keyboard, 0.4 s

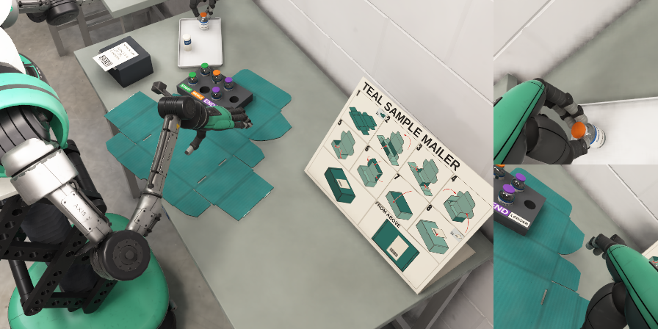R -87 1009 860, 0 100 0, 76 0 65, 96, tips 15 -36 106, 21 130 107, 4 130 108, -12 131 104, -30 123 86. L -151 1069 1446, -1 100 1, -84 0 -54, 15, tips 15 -31 124, 24 -59 126, 6 -62 126, -9 -40 61, -21 -40 55. Base. Camera 1947, -1 79 61, 100 1 0

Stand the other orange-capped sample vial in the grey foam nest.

L> d1 r40 x15 thumb 0 -1 0 index -1 2 0 middle -1 -1 1 ring -1 -1 -3 little -1 -1 -3
